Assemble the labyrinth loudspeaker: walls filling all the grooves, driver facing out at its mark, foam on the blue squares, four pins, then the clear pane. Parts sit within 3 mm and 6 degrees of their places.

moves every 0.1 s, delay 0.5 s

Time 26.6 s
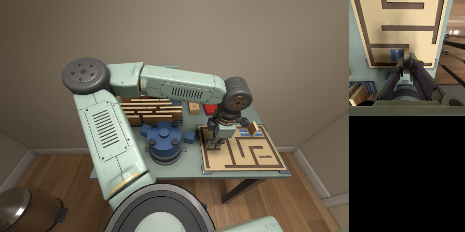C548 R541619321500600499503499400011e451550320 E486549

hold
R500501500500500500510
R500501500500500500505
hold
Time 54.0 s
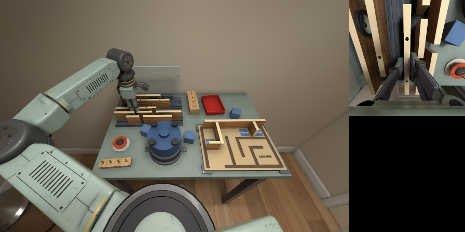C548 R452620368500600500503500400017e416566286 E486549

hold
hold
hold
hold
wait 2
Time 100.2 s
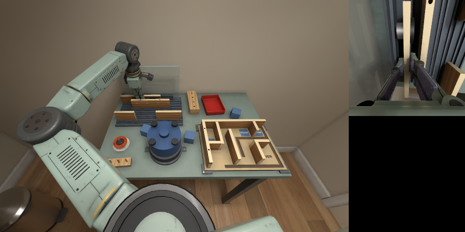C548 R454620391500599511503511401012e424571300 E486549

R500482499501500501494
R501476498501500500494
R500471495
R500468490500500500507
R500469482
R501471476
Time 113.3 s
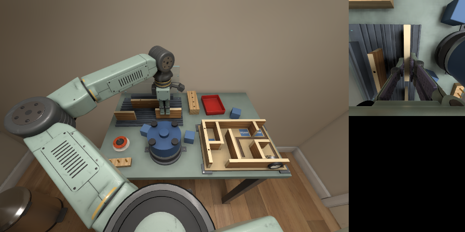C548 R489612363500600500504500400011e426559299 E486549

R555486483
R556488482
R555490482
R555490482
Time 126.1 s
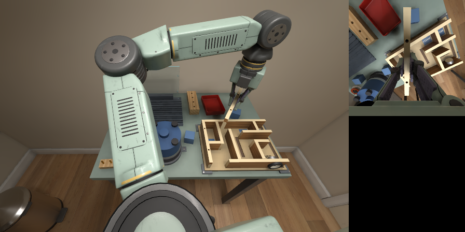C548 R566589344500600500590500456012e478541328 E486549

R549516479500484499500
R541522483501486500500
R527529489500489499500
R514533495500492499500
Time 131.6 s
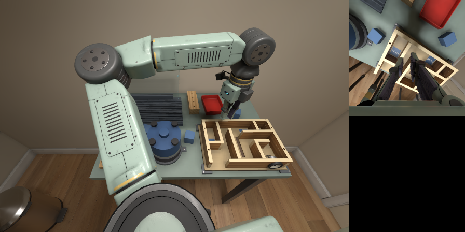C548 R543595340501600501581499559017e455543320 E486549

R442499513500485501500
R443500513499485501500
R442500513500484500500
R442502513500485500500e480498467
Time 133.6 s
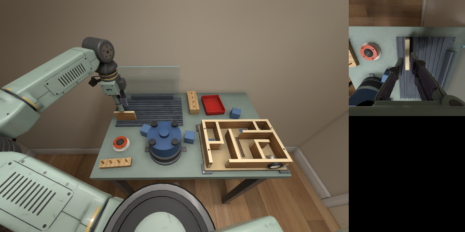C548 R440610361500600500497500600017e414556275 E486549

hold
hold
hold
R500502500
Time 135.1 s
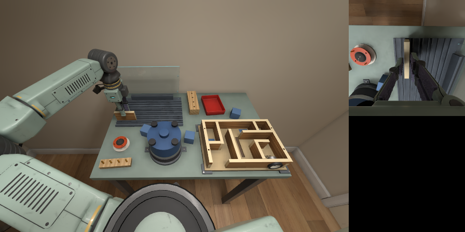C548 R440618361500600500497500600017e413560275 E486549

hold
hold
hold
hold
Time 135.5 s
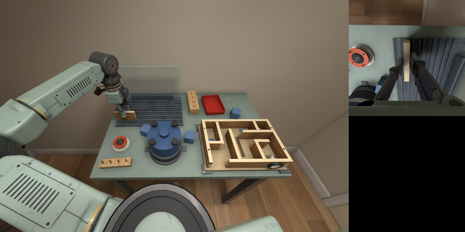C548 R440619361500600500497500600017e413561275 E486549

hold
hold
hold
hold
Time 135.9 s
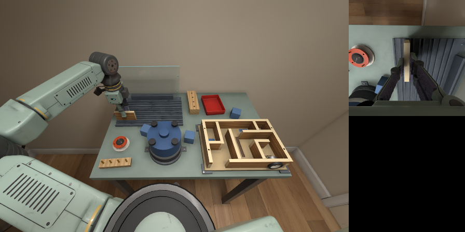C548 R440619361500600500497500600012e413561275 E486549

R500493500
R500485500
R500473500
R502464499500502500500
R511461497500506500500
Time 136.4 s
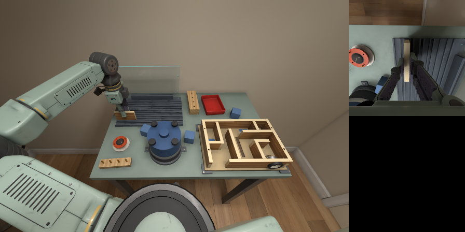C548 R440619361500600500497500600011e413561275 E486549

R522464493500511500500
R536471490500516500500
R547477486499518500500
R553483484499518500500
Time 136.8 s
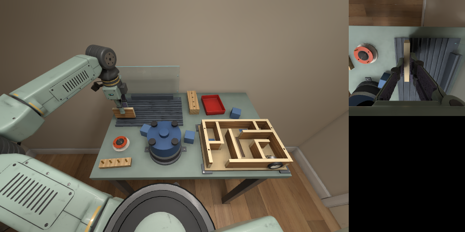C548 R440609361500600500498500600011e414556275 E486549

R555487484499518500500e507494514
R555490484500518499500
R556492484500519499500
R556493484500519499500
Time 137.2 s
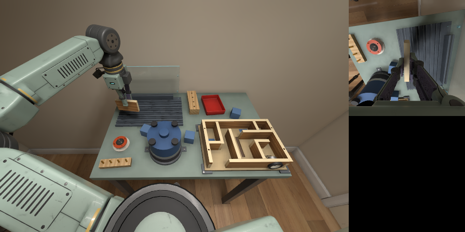C548 R457596356500600500521500598011e416549276 E486549

R557493483499519499500
R557495483499518500500
R557496483500518500500e521495530
R556498484500518499500
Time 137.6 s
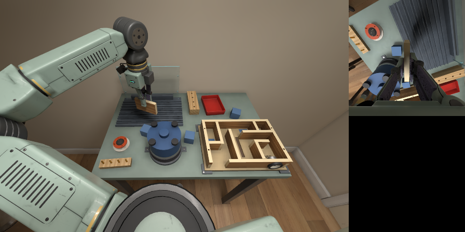C548 R476593351500600501542500591011e420547282 E486549

R556499484500518499500
R555500484500518499500
R557500483500519499500
R556501483499518499500
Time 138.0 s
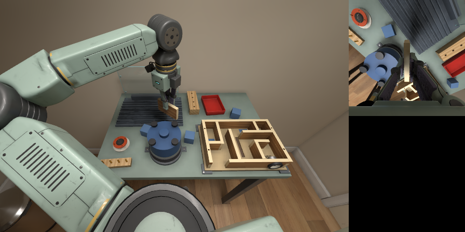C548 R500590344499600500564500577011e427543293 E486549

R557501483499518500500e542497534
R557502483500518500500e545501534
R557503483500519499500e548513536
R555506484500519499500e550516533
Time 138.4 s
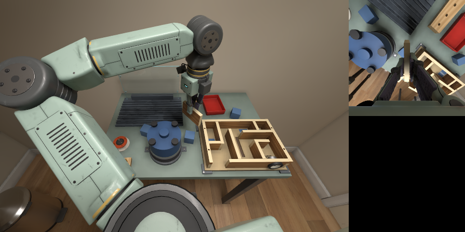C548 R523590338500600500582500557011e439540306 E486549

R554509484500518499500e551510526
R551515485500517499500e548507520
R542521487500515499500e540509515
R526528492500512499500e525514511
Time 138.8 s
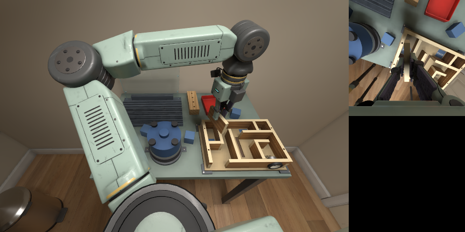C548 R546591331499600500594501534011e458541321 E486549

R514534497501508499500e512516508
R504536499500504499500e503518506
R500534500e500517505
R499525500500500500500
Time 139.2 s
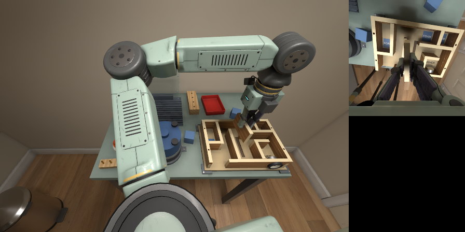C548 R567597326499600499599501510011e477545330 E486549

R500516500
R500507500
hold
hold
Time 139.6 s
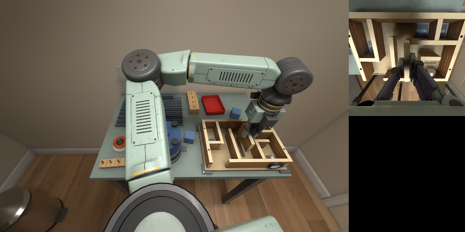C548 R570611324500600499600500502011e480552333 E486549

hold
hold
hold
hold
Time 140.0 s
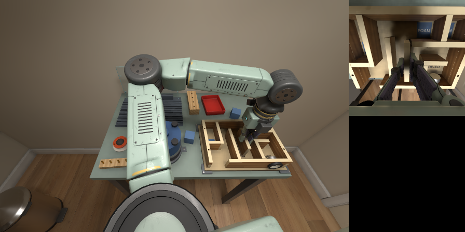C548 R570615325500600500600500503011e480554334 E486549

R502504500
R503509500
R503509499
R501505500
R501502500
hold
R502500500
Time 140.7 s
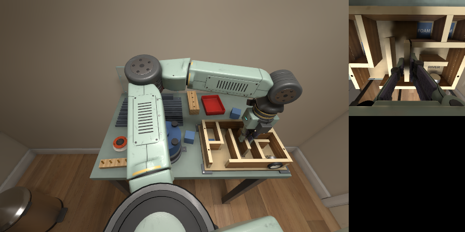C548 R571617325500600500600500503011e481555334 E486549

hold
R501501500
R500503500
R500504500
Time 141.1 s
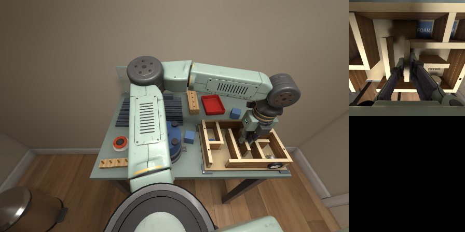C548 R572618324500600500600500503011e482555334 E486549

R500505500
R500503500
hold
hold
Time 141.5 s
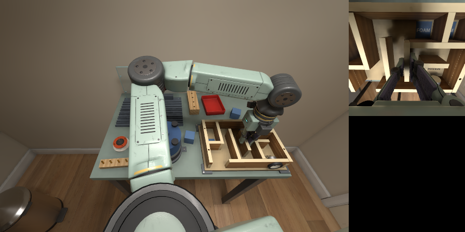C548 R572618325500600500600500503011e482555334 E486549

R500501500500500500510
R500501500500500500505
hold
hold
R500496500
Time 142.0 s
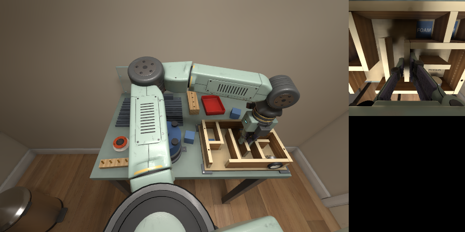C548 R572619325500600500600500502011e482556334 E486549

R500490500
R500481501500501500535
R500470504500502500500
R502465513500504500500
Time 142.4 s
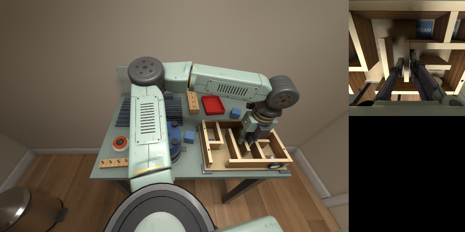C548 R572619325500600500600500502016e482556334 E486549

R505464528500508500500
R507472541500510500500
R509481551500511500500
R509493555500511500500
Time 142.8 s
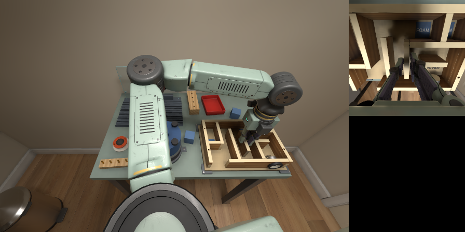C548 R572614325500600500600500501018e482552334 E486549

R510503557501512500500
R509513554501512500500
R509522551501512500500
R508528542501510500500
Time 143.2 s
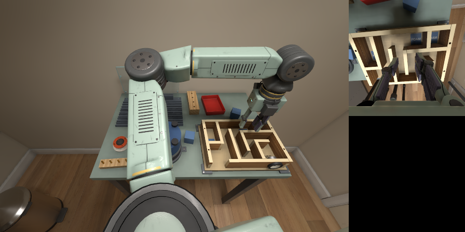C548 R574600340500600499599500489051e484550333 E486549

R506531529501508500500
R503527515501506500500e506518504
R501520506
R500512502
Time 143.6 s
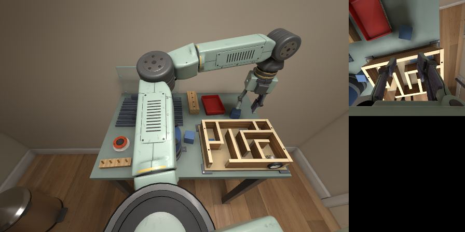C548 R577604362500600499596500472051e492554335 E486549

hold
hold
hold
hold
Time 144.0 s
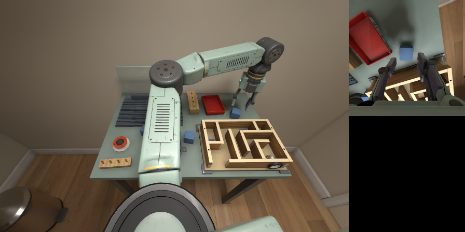C548 R579613370500600499593500464051e496561337 E486549

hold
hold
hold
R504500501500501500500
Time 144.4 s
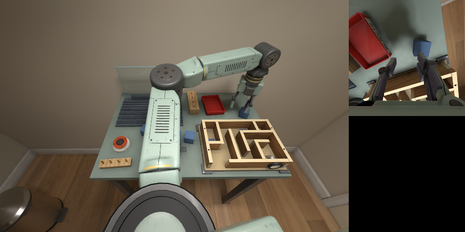C548 R579616370500600500593500464051e495562337 E486549

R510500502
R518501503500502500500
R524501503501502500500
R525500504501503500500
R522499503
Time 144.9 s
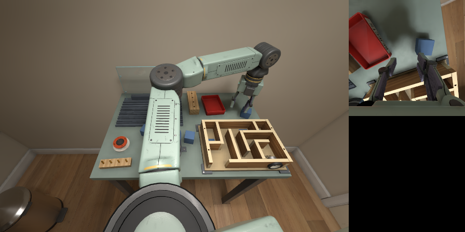C548 R579615370500600500593500464051e496562337 E486549

R515500502500502499500
R509500501
R504500501
R502500500500500500500
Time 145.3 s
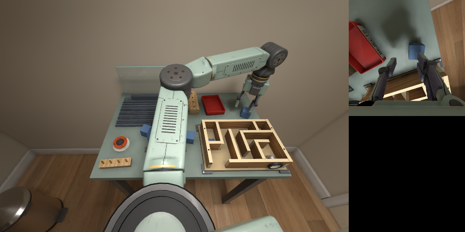C548 R588616372500600500592501461051e505562337 E486549

hold
hold
hold
hold
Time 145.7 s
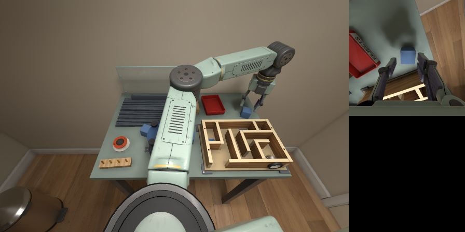C548 R592615373500600500591500459051e510562336 E486549

hold
R501502501
R501504500500499500500
R501509500
R500512500
R500513500
R500510500
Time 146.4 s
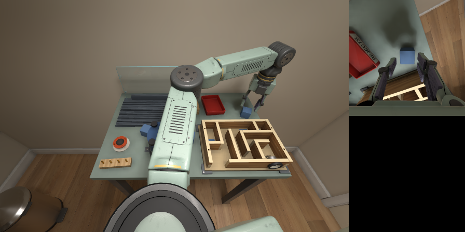C548 R592616373500600500591500459051e510563336 E486549

R500506500
hold
hold
R500500500500500500471
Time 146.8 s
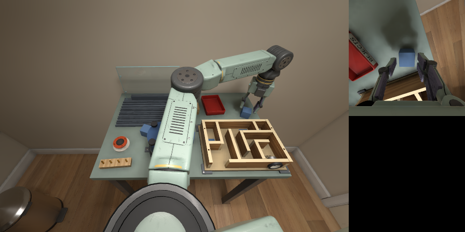C548 R593620373500600500592500460051e510565337 E486549

hold
hold
hold
hold
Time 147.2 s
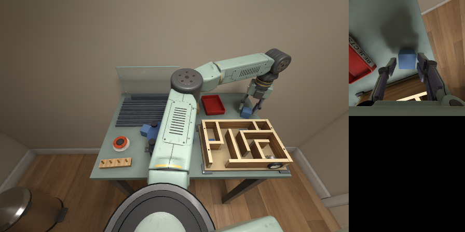C548 R593622373500600500592500460051e510565337 E486549

hold
hold
hold
hold
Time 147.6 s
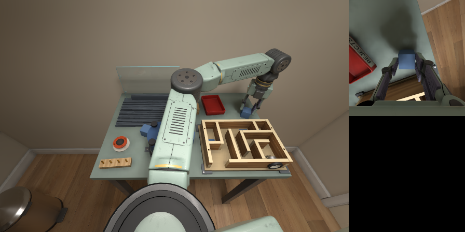C548 R593622373500600500592500460038e510565337 E486549

hold
R500494500
R500486500
R500471500
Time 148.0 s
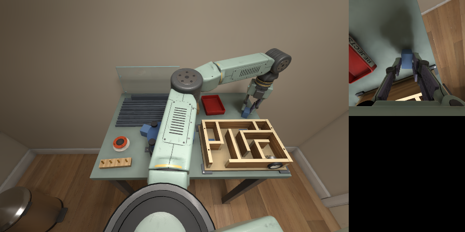C548 R593621373500600500592500460026e510565337 E486549

R499459499500499500500
R497452491500493499500
R493453481499488498500
R487461467499484497500
R482472458499484496500
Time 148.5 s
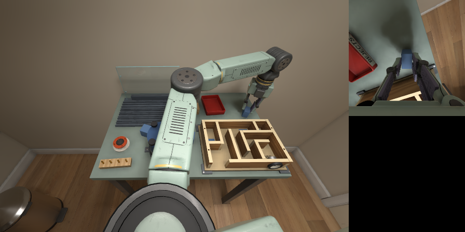C548 R592616373500600500592500460026e510563336 E486549

R480488452499484496500
R480502452498484497500
R484515460497486497500
R488520471498489498500e477510501
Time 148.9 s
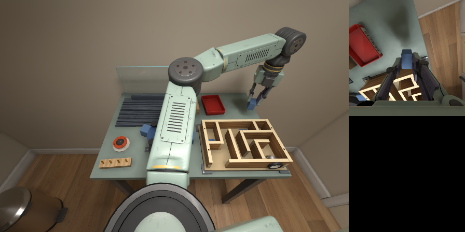C548 R591599368502600500596498471026e505553335 E486549

R493519484498493498500
R498514493499496499500
R499508498
R500503499
